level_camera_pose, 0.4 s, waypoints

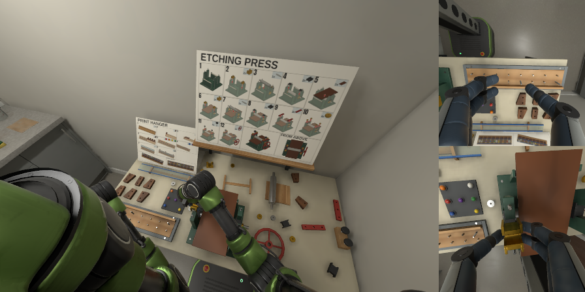R -108 719 258, 9 100 -2, 96 -9 -25, 23, tips 0 -20 144, 12 20 146, -12 20 146. L -434 696 204, -2 100 -7, -94 0 33, 44, tips 0 31 145, 12 -30 146, -12 -30 146. Base. Camera 1776, 0 77 64, 100 0 0
R473680315509600498596491475023t500500500i500500500m500500500 L391674301498600493406500533044t500500500i500500500m500500500 B500500500

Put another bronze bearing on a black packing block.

R474681315509600499596491474008t500518493i500483494m500484494 Li500499500
